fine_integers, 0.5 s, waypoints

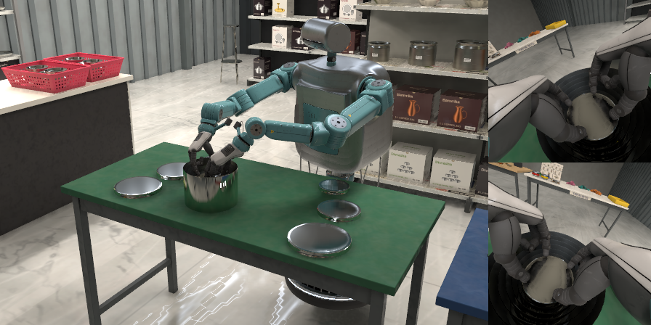R 725 -9 112, -1 39 -92, 100 0 -1, 31, tips 15 15 124, 15 78 126, 6 44 75. L 726 56 111, 0 -38 -92, -100 0 0, 31, tips 15 -15 125, 15 -79 125, 6 -44 74. Base. Camera 1690 1415 803, -58 -73 -36, -78 63 -1
72526,-948,11159,-19934,-19963,-3999,3087,1538,1518,12408,1491,7844,12558,634,4365,7481,72554,5610,11076,20037,-20016,3960,3141,1495,-1472,12464,1497,-7872,12550,609,-4353,7423,0,0,0

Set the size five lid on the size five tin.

72440,-2117,17163,-19956,-19981,-4086,3077,1484,1594,12449,1525,7824,12510,636,4362,7407,72522,6705,17124,20064,-20043,4075,3158,1467,-1480,12473,1504,-7881,12588,609,-4356,7419,4,19,1
